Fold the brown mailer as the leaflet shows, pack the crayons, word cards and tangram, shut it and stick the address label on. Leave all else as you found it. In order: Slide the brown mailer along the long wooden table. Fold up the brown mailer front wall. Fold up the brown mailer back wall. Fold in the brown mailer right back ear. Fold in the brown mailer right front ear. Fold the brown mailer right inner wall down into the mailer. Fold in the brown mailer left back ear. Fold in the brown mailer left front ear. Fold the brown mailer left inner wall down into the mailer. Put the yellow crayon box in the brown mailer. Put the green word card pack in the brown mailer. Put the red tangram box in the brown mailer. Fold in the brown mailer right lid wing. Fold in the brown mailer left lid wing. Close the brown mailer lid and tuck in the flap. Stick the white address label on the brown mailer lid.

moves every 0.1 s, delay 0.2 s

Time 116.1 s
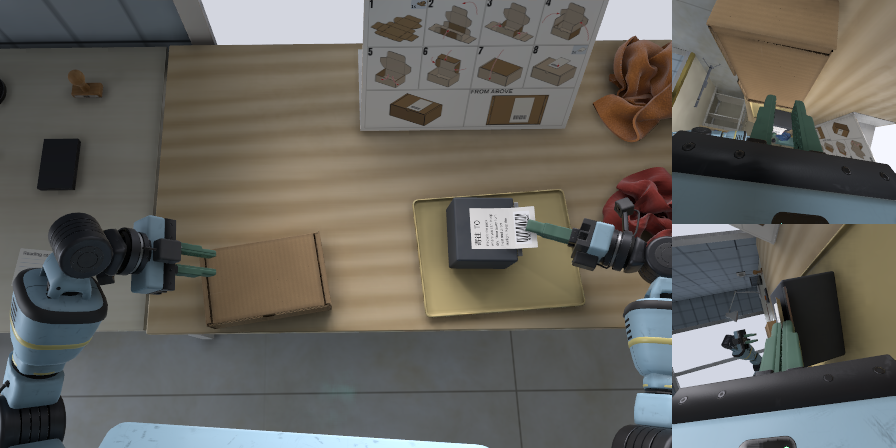C575 R582732313411529535531595499000e615711218 L448721293567574504494500600020e381718230

R491471500
R482480497501505500500
R470493493501511500500e519498471
R464499490500514500500
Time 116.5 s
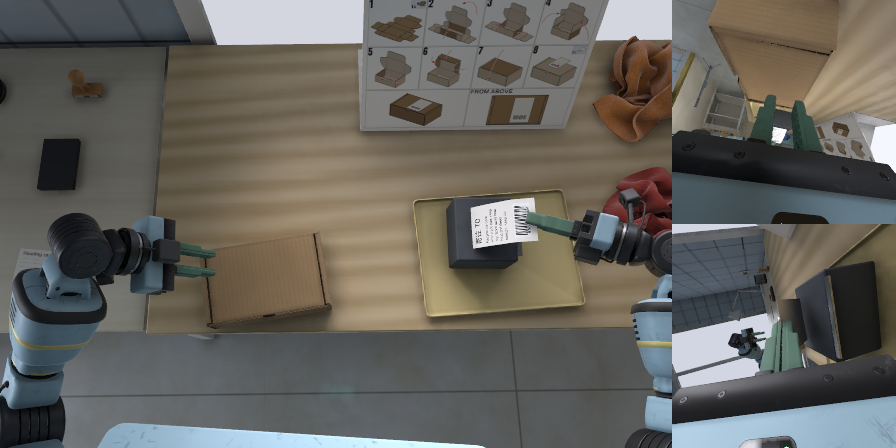C575 R576721312412530538531595499000e619708215 L447721293567574504494500600020e381718230

R461499489500515501500
R458500489501516501500
R458500489501516501500e508492487
R467499491501513501500e505491494
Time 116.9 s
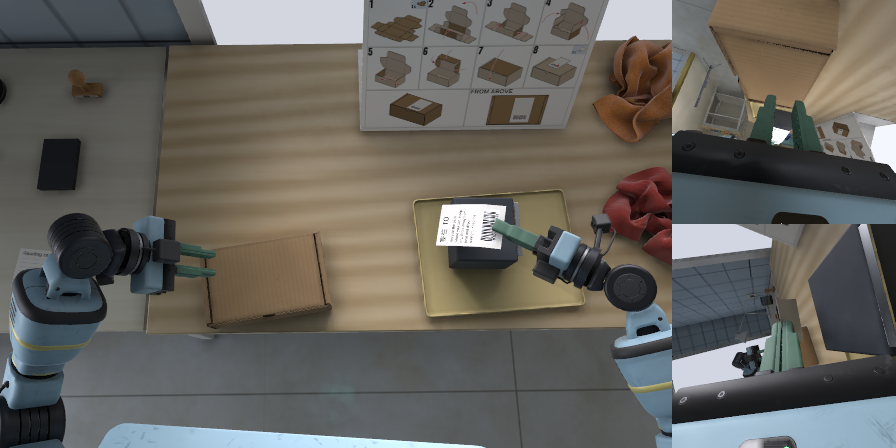C575 R559721308423529556530595492000e626706203 L447721293567574504494500600020e381718230

R480498494501508501500e503490499
R487499497501505501500
R488499497500504501500
R488500496500504500500
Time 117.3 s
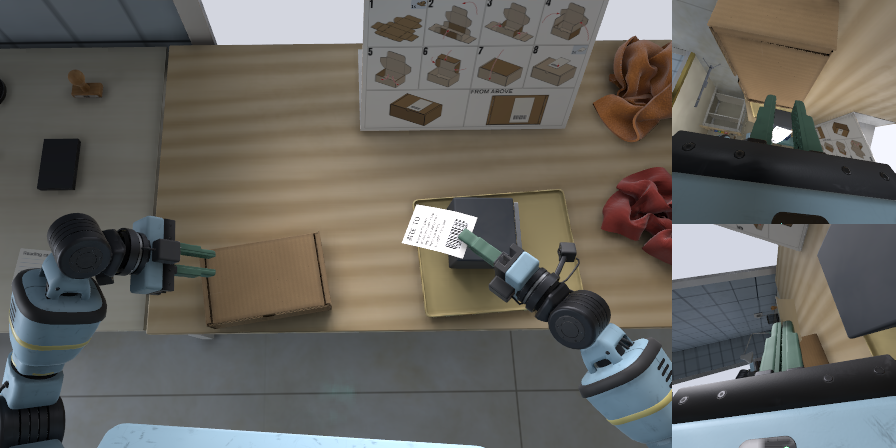C575 R549721305431528567528595489000e627702202 L447721293567574504494500600020e381718230

R488500497500505500500
R487500497500504500500
R488500497500504501500
R488500496500504500500
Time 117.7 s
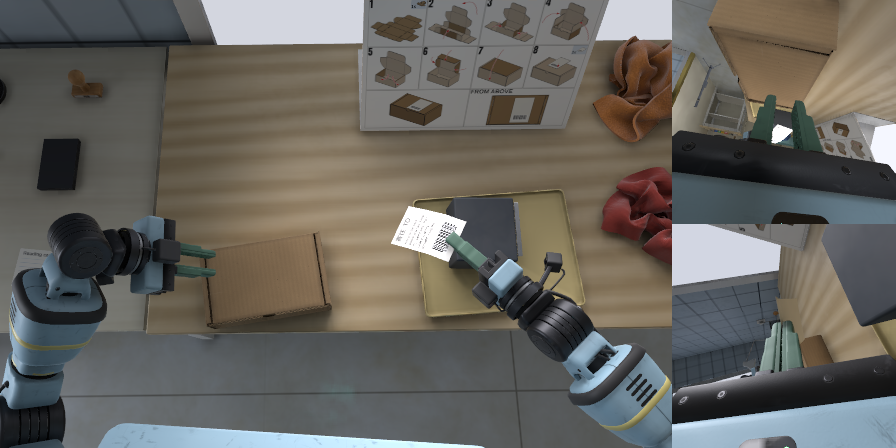C575 R543720303436527571527595488000e627701203 L447721293567574504494500600020e381718230

R486500496500505500500
R477500495500508500500e483541505
R469500493501512501500e469559508
R466500492501515501500e460561511
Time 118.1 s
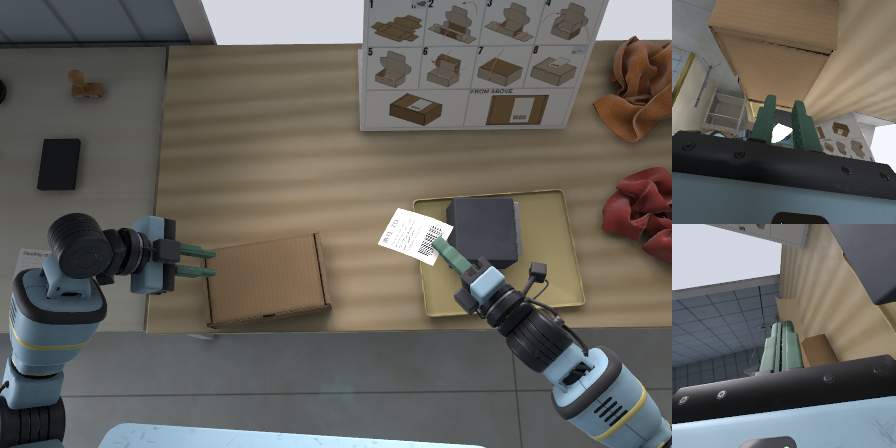C575 R536720301441527576526596486000e623712204 L447721293567574504494500600020e381718230

R460500490501517500500e448557517
R452502488501519500500e433556522
R448503487501520501500e420551522
R445505486501521501500e411543519
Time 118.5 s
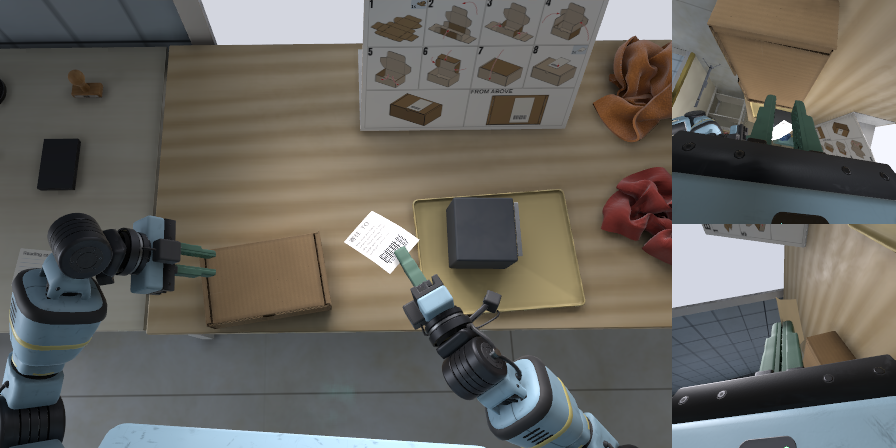C575 R519720297462526589520596481000e600738211 L447721293567574504494500600020e381718230

R445505486501521500500e408531514
R445504486501521500500e410518509
R444503485501521500500e412508505
R444503485501521500500e415499501
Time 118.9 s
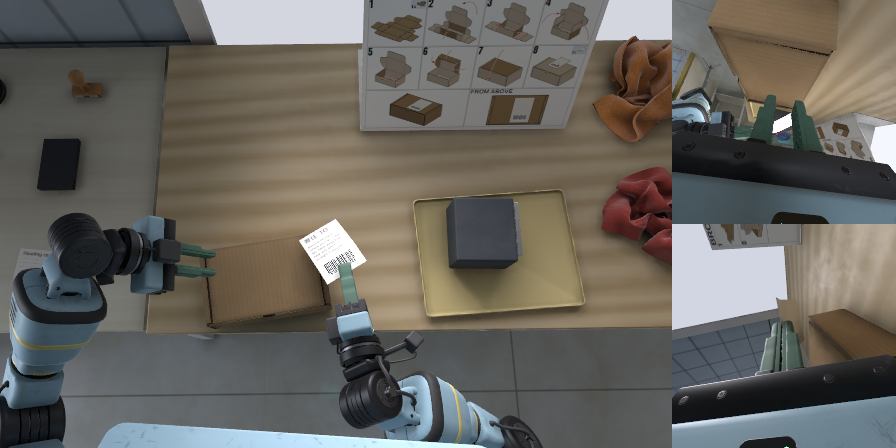C575 R496723291490525596512596477000e562752217 L447721293567574504494500600020e381718230

R451503486501519501500e428493498
R461501489501515501500e444490497
R476501493501509500500e466492498
R490500497
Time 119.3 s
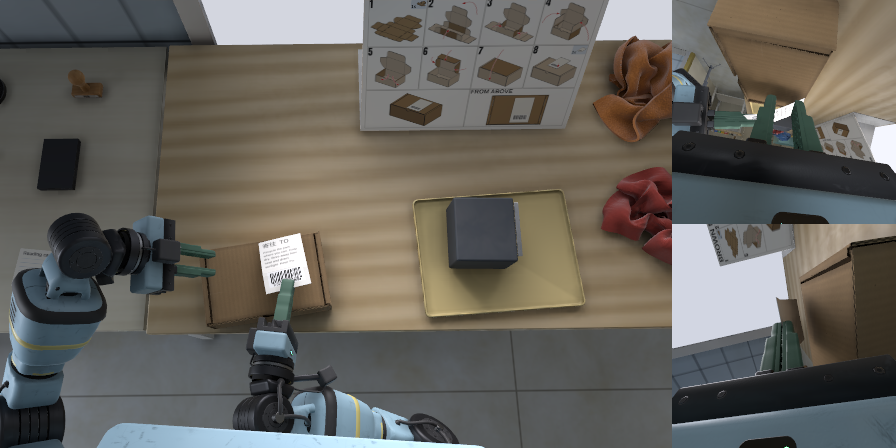C575 R475724285517523596505597475000e531749217 L447721293567574504494500600020e381718230

hold
hold
R501502500 L502501500
R501512497 L512505503
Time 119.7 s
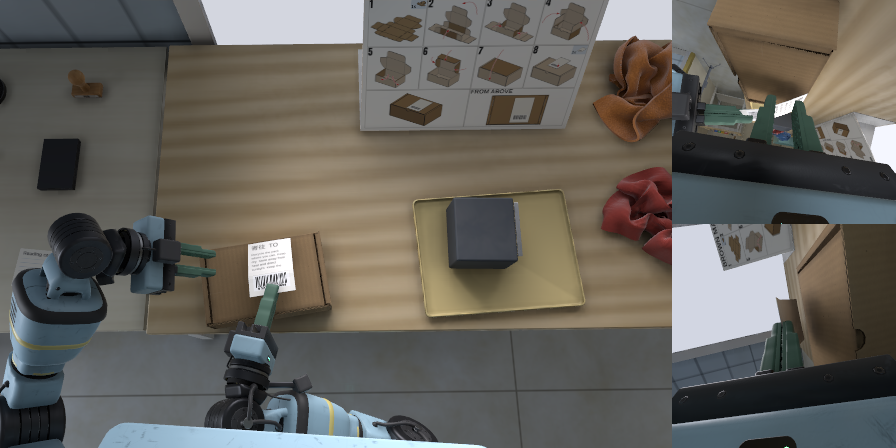C575 R472723284520523595504597476000e527748217 L447721293567574504494500600020e381718230

R502522495500500501500 L525509506499501500500
R502524495 L531510507
R501520495 L531511507500501500500
R500511496 L528512505
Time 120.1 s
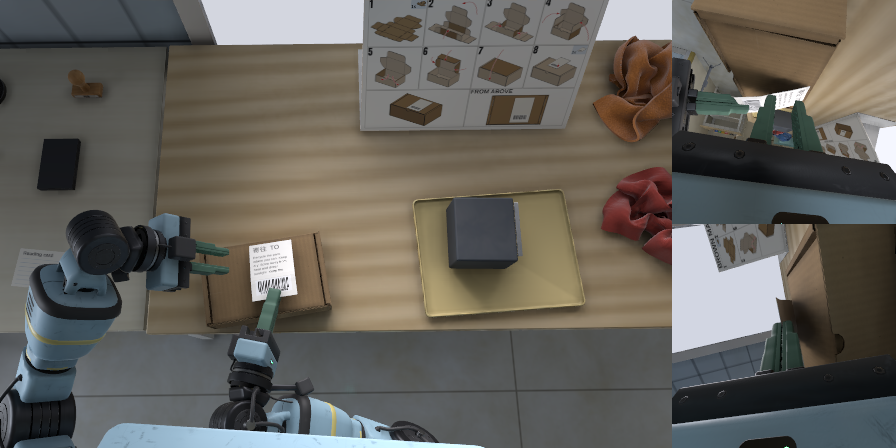C575 R473731282520523595503597476000e530752213 L456725296567574503495501600020e387719234

L525515504
L522518503
L519521503
L512521501
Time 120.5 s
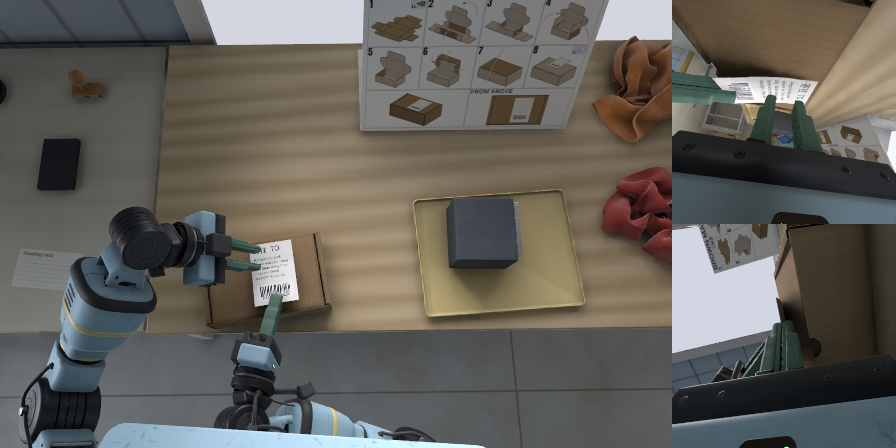C575 R473734281520523595503597476000e530753212 L467731298567574503496501600020e394722236

L506519500
R499499500501500500500 L502517499
hold
hold
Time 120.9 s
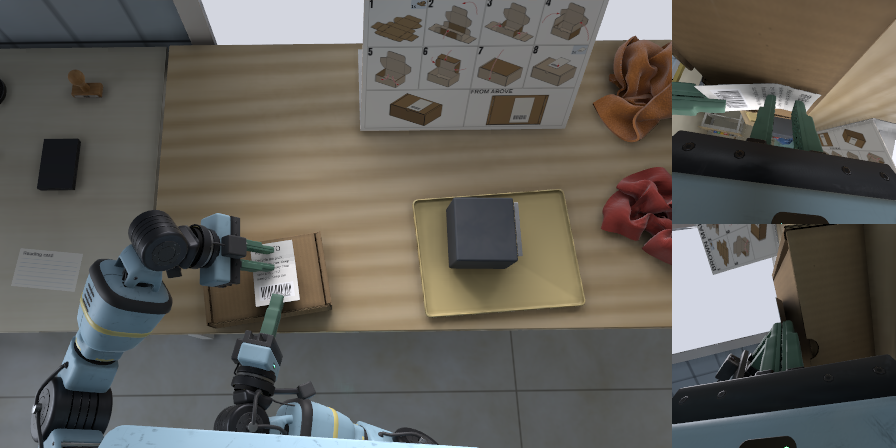C575 R473734281521524595504597475000e531753212 L470734298568573503496500600020e396724236

hold
R500501501500500500500
hold
hold
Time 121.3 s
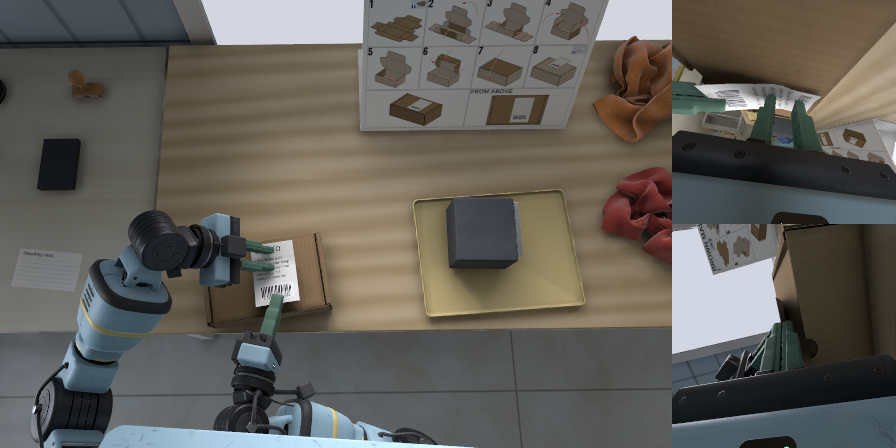C575 R473735281521524595504597475000e530753211 L470734298568573503496500600020e396724236

hold
R500501501500500500500
hold
hold
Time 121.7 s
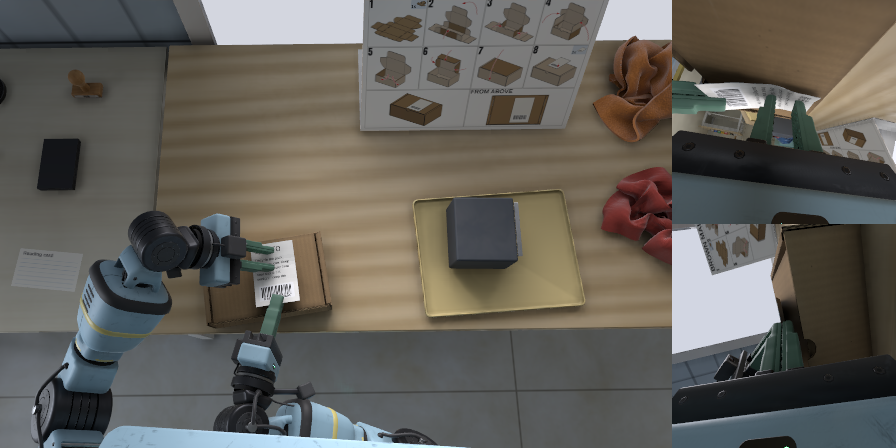C575 R473735281521524595504597474000e530753211 L470734298568573503496500600020e396724236

hold
hold
R500500502500500500514
hold
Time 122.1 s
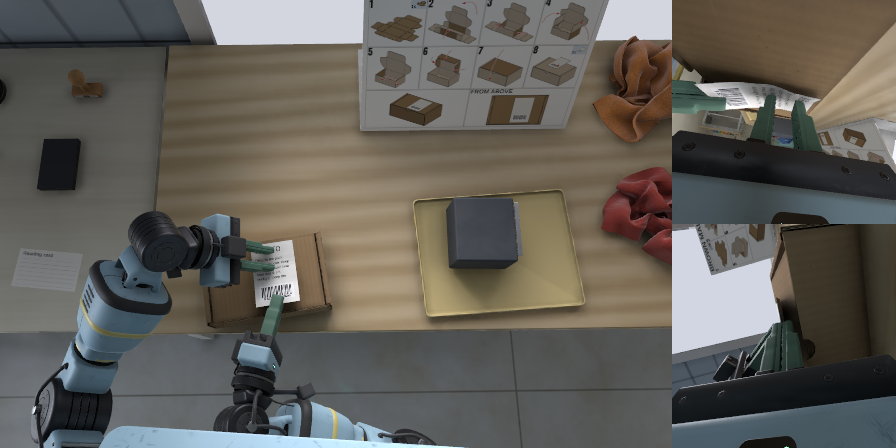C575 R473735281521524595504597474000e530753211 L470734298568573504496499600020e395724236

hold
hold
R499500497501500500500
R497497491
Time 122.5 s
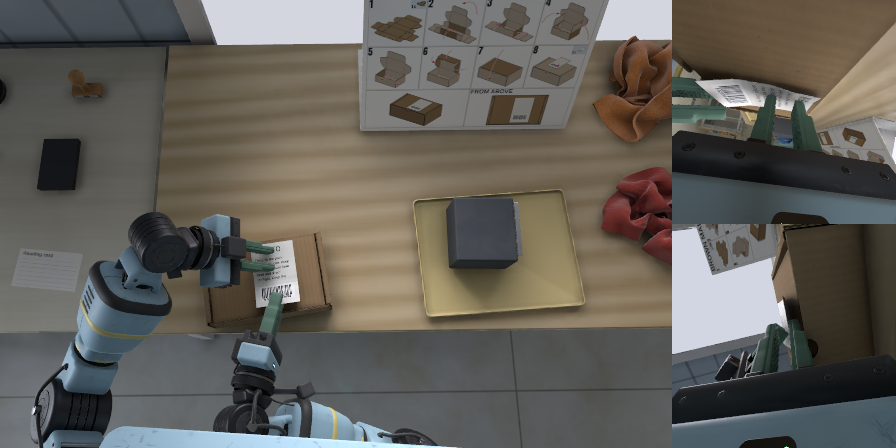C575 R473734281521524595504597475014e530753211 L470734298568573504495498600020e395724235

R495494483501500500500 L502509498
R494492477 L503496497
R493489472500500501517 L504489488
R493486470 L505487476
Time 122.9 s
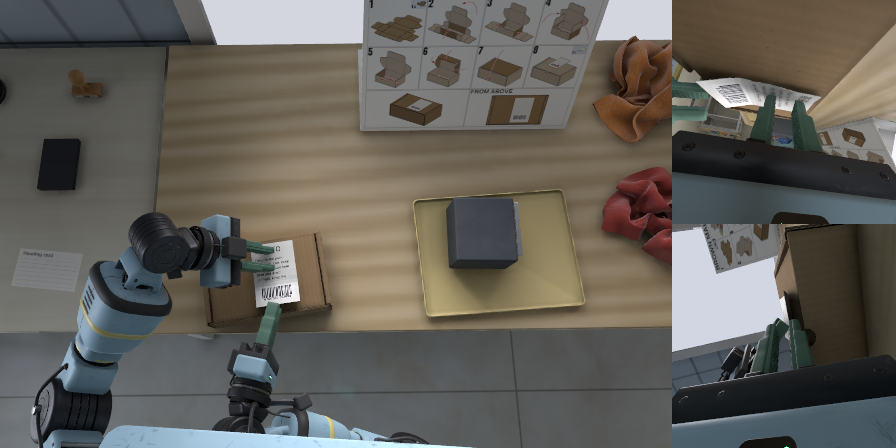C575 R471732274521523595504597476014e528754209 L471734298567574503495500600020e396724236

R494486472500500500530 L503494470
R495487478e493495503 L503500473
R497491486e497493510 L502507482
L501516490
